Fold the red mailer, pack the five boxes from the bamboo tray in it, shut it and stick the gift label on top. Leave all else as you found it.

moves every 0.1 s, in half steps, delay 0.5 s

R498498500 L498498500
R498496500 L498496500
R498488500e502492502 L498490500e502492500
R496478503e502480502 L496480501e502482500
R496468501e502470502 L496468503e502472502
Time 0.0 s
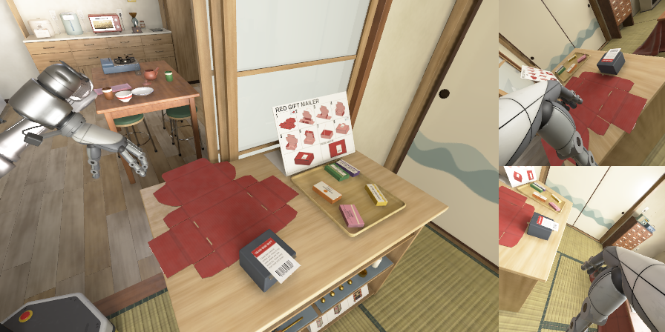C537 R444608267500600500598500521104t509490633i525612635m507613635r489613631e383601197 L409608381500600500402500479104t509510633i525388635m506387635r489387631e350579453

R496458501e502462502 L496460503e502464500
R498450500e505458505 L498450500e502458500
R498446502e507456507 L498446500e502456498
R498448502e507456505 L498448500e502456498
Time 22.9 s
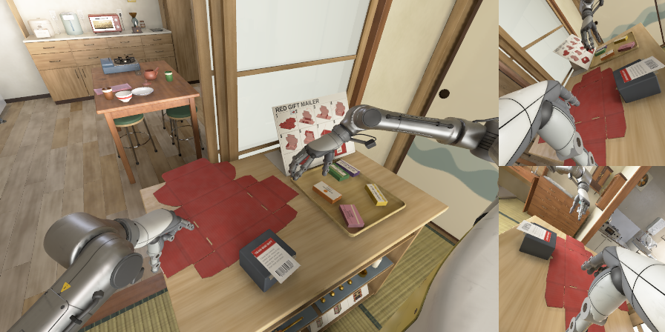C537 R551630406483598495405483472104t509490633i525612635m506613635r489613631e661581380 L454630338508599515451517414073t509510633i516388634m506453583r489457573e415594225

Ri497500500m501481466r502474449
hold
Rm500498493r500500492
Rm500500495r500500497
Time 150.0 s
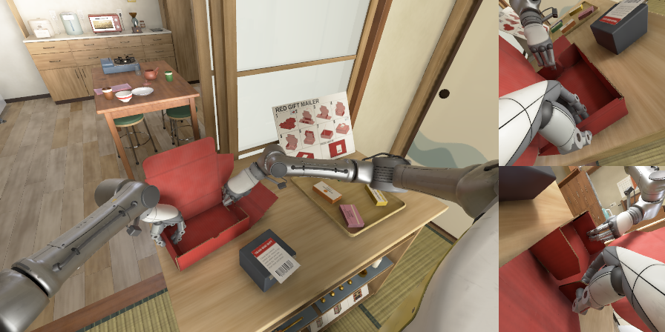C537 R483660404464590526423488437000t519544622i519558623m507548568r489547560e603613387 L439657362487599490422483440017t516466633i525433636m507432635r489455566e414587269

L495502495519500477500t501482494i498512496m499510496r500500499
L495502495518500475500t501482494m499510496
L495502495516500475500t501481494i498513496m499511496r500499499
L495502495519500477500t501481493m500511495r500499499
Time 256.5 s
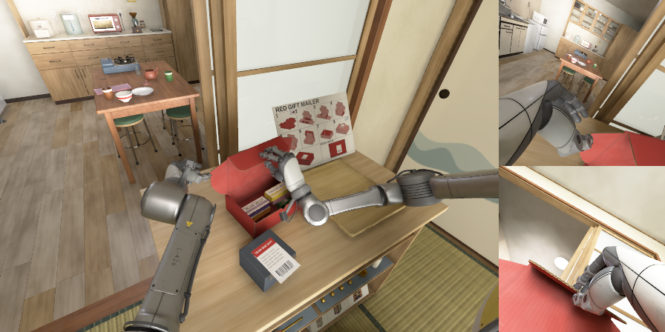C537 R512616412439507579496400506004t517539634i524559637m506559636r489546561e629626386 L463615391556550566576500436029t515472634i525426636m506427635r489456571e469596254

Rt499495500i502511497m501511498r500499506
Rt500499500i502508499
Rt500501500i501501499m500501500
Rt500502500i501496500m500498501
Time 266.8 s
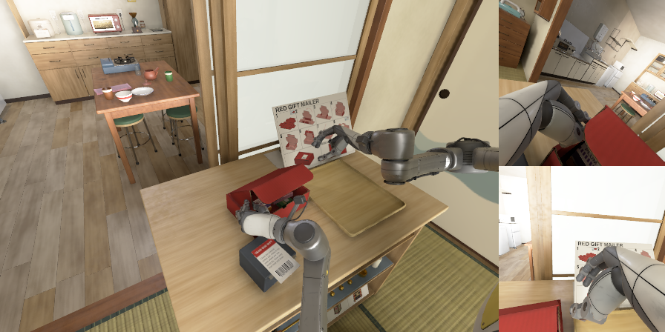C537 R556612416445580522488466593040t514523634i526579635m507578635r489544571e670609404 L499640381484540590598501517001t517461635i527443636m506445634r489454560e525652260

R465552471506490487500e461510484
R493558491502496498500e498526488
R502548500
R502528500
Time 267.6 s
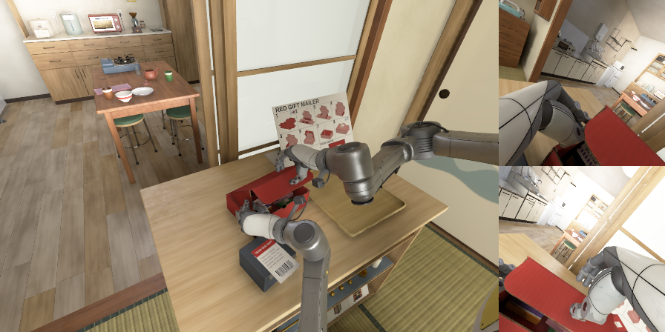C537 R528623396477592530444462574039t514523634i526579635m507578635r489544571e630597406 L499640381484540590599500517001t516462635i526444636m506446634r489454560e525652260

hold
hold
R500500500
Rt500499499
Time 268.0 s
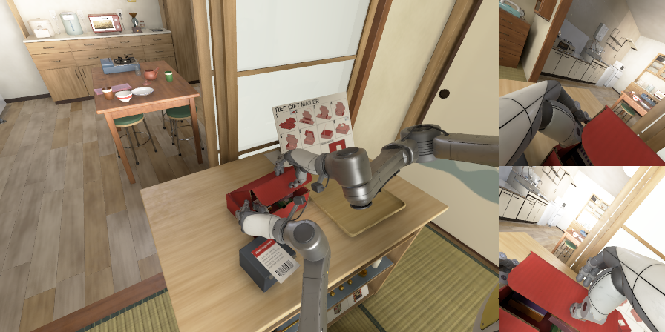C537 R528624396477593530444462574039t514523634i526579635m507578635r489544571e630598406 L499640381484540590599500517001t516462635i527444636m506446634r489454560e525652260

hold
hold
Lt505480494i496511496m501500500
Lt503487496i497506498
Rt500500501 Lt501497499i499502500m499500500
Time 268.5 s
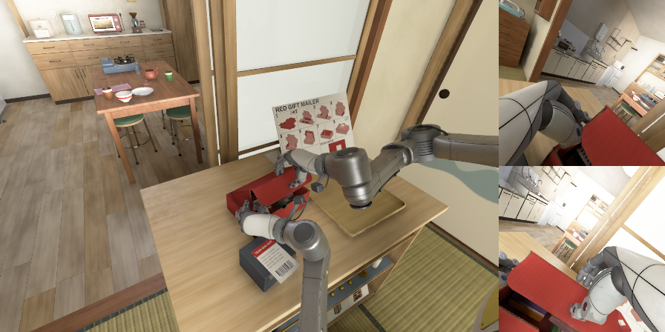C537 R528624396477593530444462574040t514523634i526579635m507578635r489544571e630598406 L499640381484540590599500517001t516462635i527444636m506446633r489454560e525652260

Lt500501500i501500500m499500500
Li501499500m499499500
L504500499t500500499
Lt500500499i500498501m500498500
L504498497t500502499i501492501m500496500
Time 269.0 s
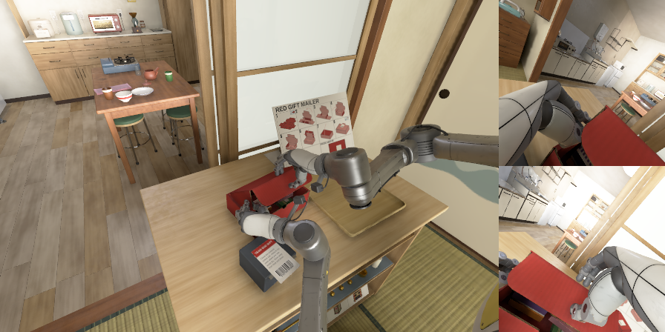C537 R528625396477593530444462574040t514522633i526579635m507578635r489544571e630598406 L499640381484540590599500517001t516462635i526444636m507445633r489454560e525652260

Rt500501500 L505496491t499506499i499490499m501491501r500502504
L505490479t499507500i498487497m501489502r500503507
L504480461t499504500i498492498r500503507e491498471
L490472447496504501500t500500501i499496500m500495501r500501506e475490457
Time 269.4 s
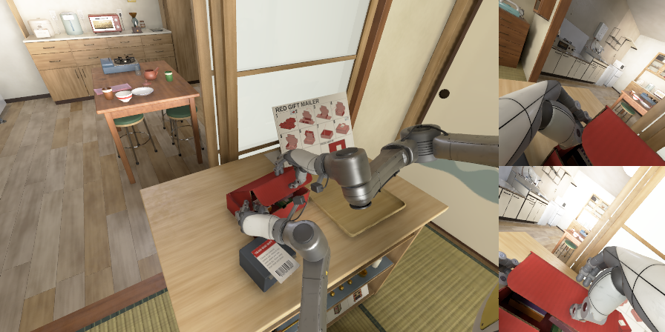C537 R528625396477593530444462574040t514522634i526579635m507578635r489544571e630598406 L499641381485541590599500516004t516465635i527443636m506445633r489454560e525652259

L454466438486512500500t500497500i500501501m500498500r500500504e437472445
Rt500501500 L422466453476526502500e392444444
L407478502465546511500r500500502e349406465
L409490550461564520500e329372494
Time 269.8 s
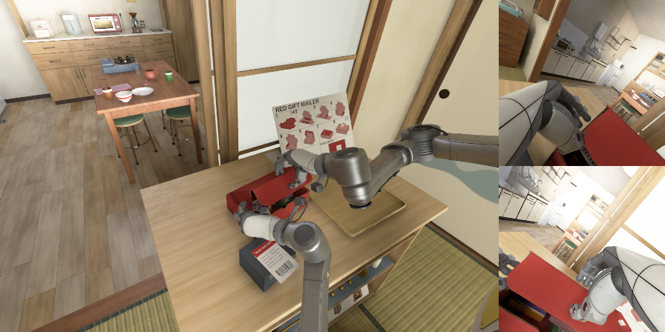C537 R528625396477593530444462574040t514522634i526579635m507578635r489544571e630598406 L499640379485541590599500516017t515469634i526434636m506437634r489456564e525652258

L413496578459572524500e331350522
L420500585461574524500e351338547
L425500590461574524500
L438504597463572524500
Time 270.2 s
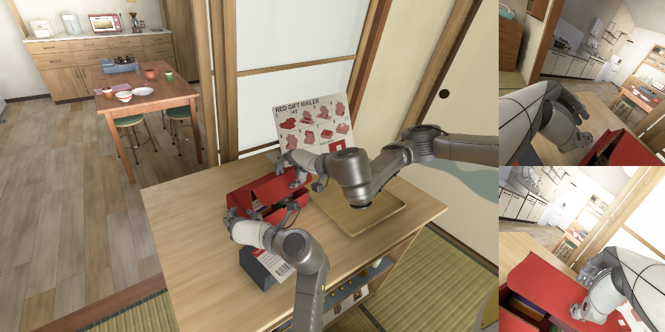C537 R528624396477593530444462574040t514523634i526579635m507578635r489544571e630598406 L491635368493549587600501507021t515468634i525431636m507432635r489457570e513646247

Rt500500499 L466514608465568524500
L496526622467564523500
L522534628469558521500
L540536617474548518500
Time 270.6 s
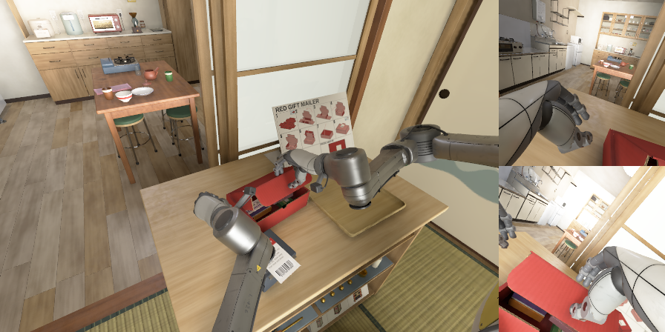C537 R527625396477593530444462574040t514523634i526579635m507578635r489544571e630598406 L473636384524575562587512452020t516468634i526431636m507432635r489457571e475610254

L562536588486528512500
L576536557493510507500
Rt500501501 L581540540499502504500
L574534535
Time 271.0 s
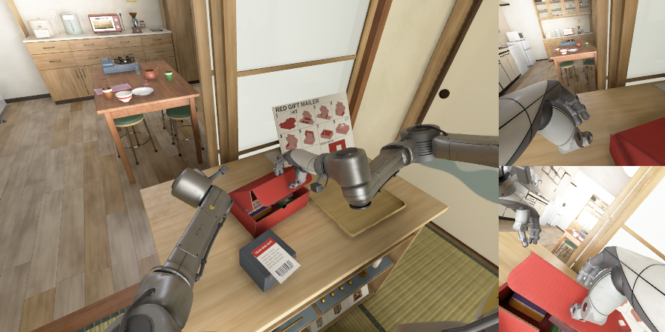C537 R527625396477593530444462574040t514523634i526579635m507578635r489544571e630598406 L467641402534589531557507418020t516468634i526431636m507432635r489457571e468590276

L546522521
L517506507
hold
hold
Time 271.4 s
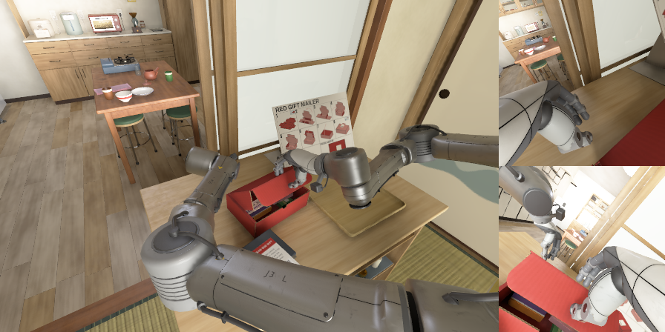C537 R527625396477593530444462574040t514523633i526579635m507578635r489544571e630598406 L480650421531594512536500407020t516468634i526431636m507432635r489457571e477588304

Rt500499500 L510498497
R502500500502500502500 L517500493
R504500501509502509500 L521500493
R505500503519502515500 L519500493500502500500
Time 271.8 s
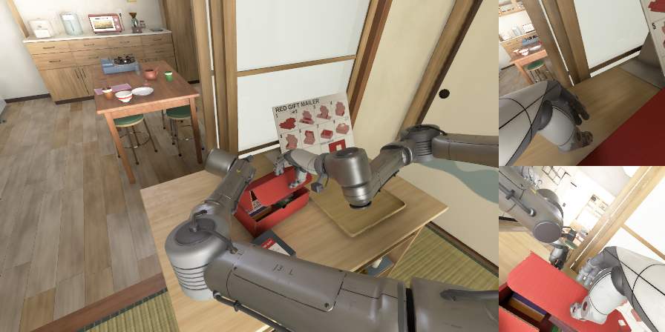C537 R528625396477593530444462574039t514523634i526579635m507578635r489544571e630598406 L487654425531594512536500407020t516468634i526431636m507432635r489457571e480591307

R503510506525502518500 L514500496
R499522508523500517500e509518493 Le503496506
R495528509516500510500e505512495
R496530511t500501500e501508496 L506500497t499503501
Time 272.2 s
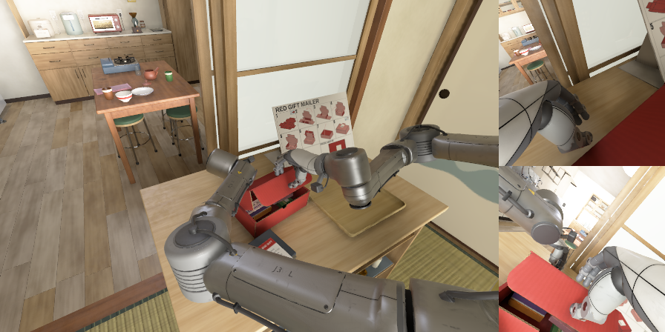C537 R528625396477592530444462574039t514523634i526579635m507578635r489544571e630598406 L489654424531594513536501407020t516468634i526431636m507432635r489457571e480592306

R496530513498500498500
R498528512491500495500t500501500 Lt499504501
R499516508
R501508504498500498500 Lt499505500
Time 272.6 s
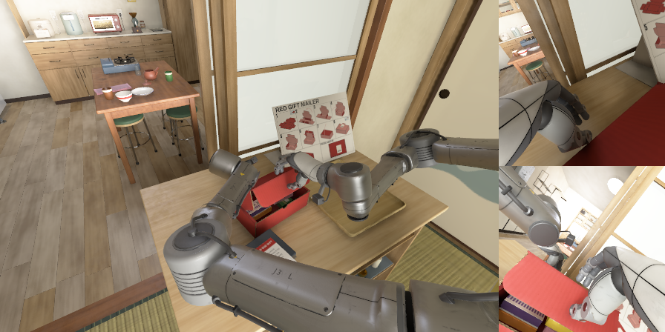C537 R527627398467583544451445567040t514522634i526579635m507578635r489544571e632602404 L490654424531594512535501406017t516465634i526431636m507432635r489457571e480591306

hold
R502502502500500500500 Lt499506500
Lt499507501
R504506499505500503500
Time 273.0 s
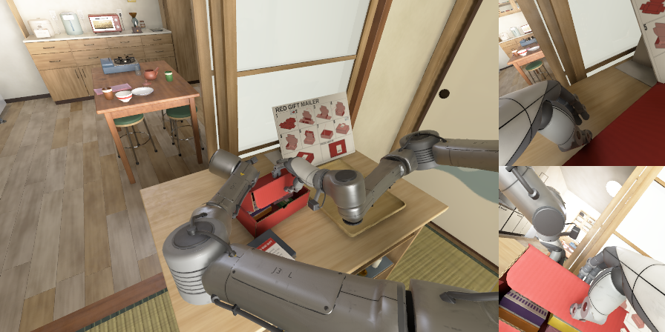C537 R526632400468585542450447568040t514523634i526579635m507579635r489544571e632603404 L491654424531594512535501406017t516465634i526431636m507432635r489457571e479591306

R507516495511498508500 Lt499507501
R511528492516498512500m499500500 Lt499507501
R513532490519500515500
R512534488521500515500e506528485 Lt499507501
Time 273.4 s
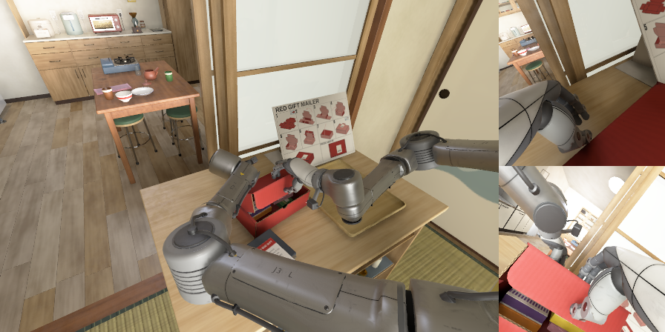C537 R526633400469585542449448569040t514523634i526579635m507579635r489544571e632603404 L491654424531594512535501406017t516465633i526431636m507432635r489457571e480591306

R510530488521500515500e504524485
R507524491511500508500t500501499i500499500e502516490 Lt499506501
R503512493491500493500e500502498
R501502494475500482500m501499499e497488507
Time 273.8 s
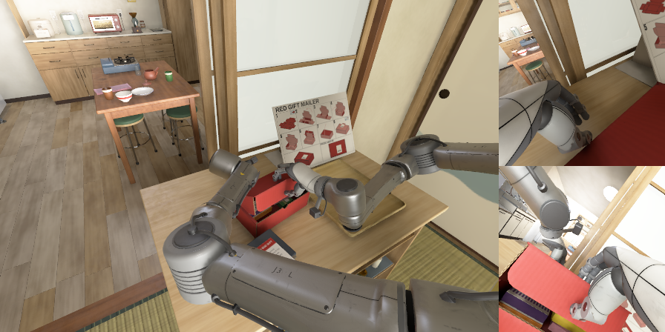C537 R527636399463580548452440564040t514523634i526579635m507579635r489544571e634606403 L491654424531594512535501406019t516467634i526431636m507432635r489457571e480591306

R499498496470500476500t500501500 Lt499505501
R497498496468500477500t501507499i500497499m501497499
R499502494468500477500t501508499i500496499m500496499r500500497
R501506494468500477500t500506500e489480510 Lt499503501
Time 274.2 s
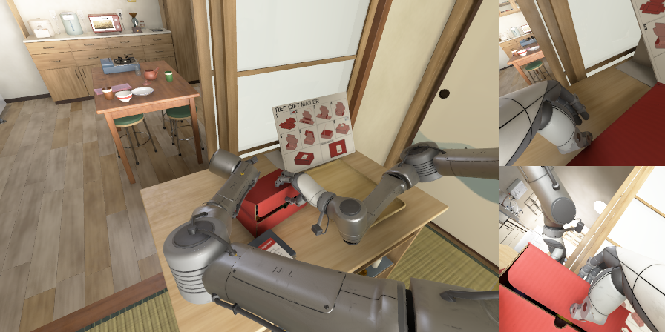C537 R528641397459574554456432559042t514522634i526580635m506580636r489544571e635611400 L491654424531594512535501406020t515468634i526431636m507432635r489457571e480591306

R503512493468498477500t500503500r500500497
R503516495472500478500t499501500r500501497 Lt500501500
R503522495477500483500t499501500m500497500
R503524495484500488500t499495501i500502501m500500501r500500504 Lt500499500
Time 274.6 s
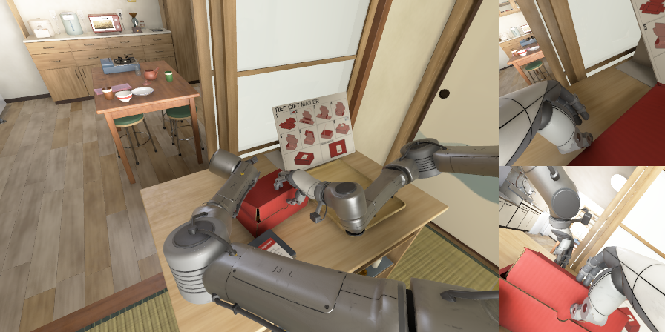C537 R528641396471588538448452570039t514524633i526579635m507580635r489544571e634609401 L491654424531594512535501406022t515470635i526431636m507432635r489457571e480591306

R505524495
R503520495 Lt500499500
R504516497e502502500
R502512500t500499500
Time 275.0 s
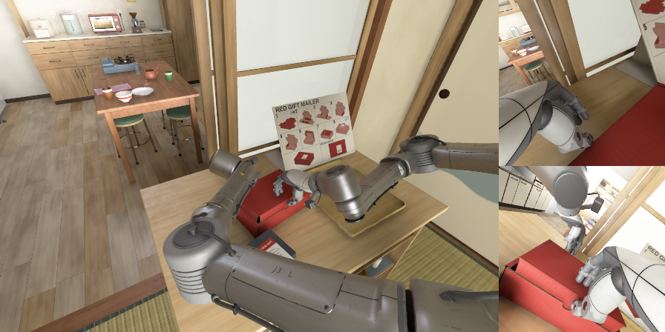C537 R529645394486597519442476578033t515528633i526577635m507579634r489544567e632606402 L491654424531594512535500406023t515470635i526431636m507432635r489457571e479591306

Lt500499499
Rm500498501
hold
hold
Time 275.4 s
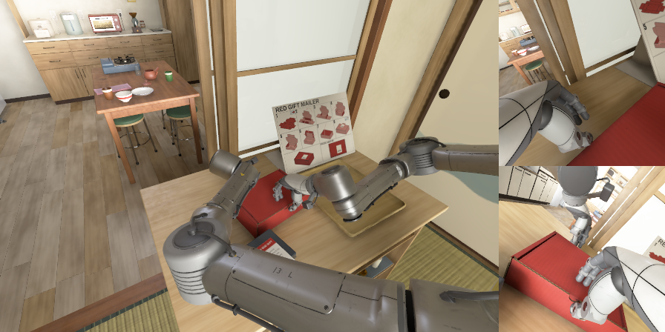C537 R529649393489598514441482579040t514524634i526579636m507580635r489544571e632607402 L491654424531594512535500406021t515469635i526431636m507432635r489457571e480591305

Rm500497501
R504504499t500501500i500498500 L500496500t500502500i500498500m500498500
R505478495t501504500i500496500m500495500 L488480502
R506448487498500500500i500498499m500498499 L472460500
R503434451502496510500t501510498i499496499m500496498r500500498e486488502 L464440487
R502448409507494517500t501514497i499493499m500494498r500500497e478510487 L465432467502504502500
R502466378510492523500t500499500i500502500m500501500r500500501e469532470 L473440456509516505500
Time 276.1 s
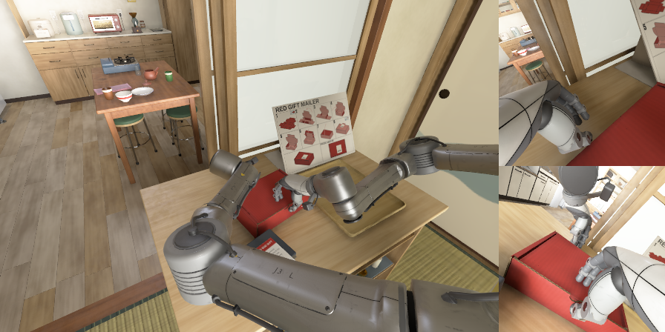C537 R529650393488598515441481578040t514523634i526578635m507580635r489544571e632606402 L491654424531594512535501406020t516468634i526431636m507432635r489457571e480591306

R499480365512492526500t499500500i500500501m500499500r500500501e461544457 L481456454515528508500
R499488361510492529500t498491502i501503501m500502502r500500502e456546448 L488476459520536509500
R497488361510490529500m500500501e451544443 L492488463522538509500
R499488363510490529500e446542437 L497494464522540509500
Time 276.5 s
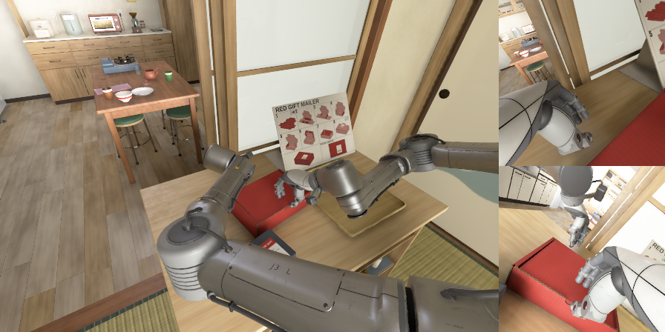C537 R530641387484598515440479577029t515530633i525574635m507575634r489544570e630606402 L485646423531594512535501406023t515469634i526429636m507430635r489457571e475585302

R499490363512490528500e443540432 L498496462522540509500
R510504369514492528500e460552423 L498496464522540509500
R520524382516494528500e494576410 L497494464522540509500
R529552413520496525500e538592415 L498494464522540509500
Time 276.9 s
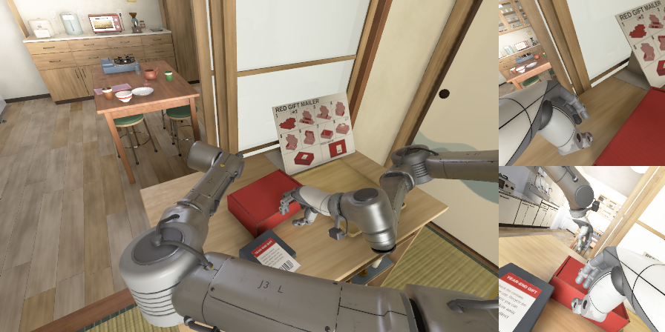C537 R529636364468592521441464572027t515531633i525574635m507574635r489544571e624612395 L481639415528594517519511402023t515469634i526429636m507430635r489457571e470581294

R528572447521498521500e566590429 L499492466522540509500
R510572486517498516500e566562457 L499494466522540509500
R490556514509498509500e543528487 L497496466522542509500
R487532518 L495496464522542509500
